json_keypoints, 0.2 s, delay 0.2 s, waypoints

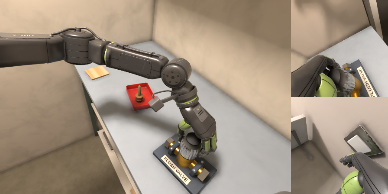R 589 -226 1212, 90 42 -7, 43 -87 25, 96, tips 15 -12 123, 21 106 124, 4 106 125, -13 107 122, -28 104 102. L 554 -22 929, 0 0 -100, -35 94 0, 50, tips 16 -14 124, 21 -80 125, 3 -79 125, -13 -73 121, -28 -74 109. Camera 290 -188 1359, 37 64 -67, 89 -46 6
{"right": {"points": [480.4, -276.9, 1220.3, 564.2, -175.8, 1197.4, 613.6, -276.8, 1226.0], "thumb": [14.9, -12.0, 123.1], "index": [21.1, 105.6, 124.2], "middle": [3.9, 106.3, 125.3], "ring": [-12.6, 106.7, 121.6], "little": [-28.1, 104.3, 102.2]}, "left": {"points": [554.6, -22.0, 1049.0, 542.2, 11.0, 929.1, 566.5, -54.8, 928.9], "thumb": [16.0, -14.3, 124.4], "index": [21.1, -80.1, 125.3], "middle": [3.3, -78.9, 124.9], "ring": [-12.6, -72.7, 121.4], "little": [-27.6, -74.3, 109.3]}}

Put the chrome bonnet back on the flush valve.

{"right": {"points": [480.9, -277.1, 1219.9, 564.7, -176.0, 1197.1, 614.1, -277.0, 1225.6]}, "left": {"points": [556.4, -23.1, 1046.8, 564.2, 3.3, 926.7, 548.4, -49.8, 926.8], "thumb": [15.8, -47.3, 115.4], "index": [20.3, -58.9, 121.4], "middle": [3.9, -68.0, 122.4], "ring": [-12.7, -72.9, 121.5], "little": [-27.6, -74.6, 109.3]}}
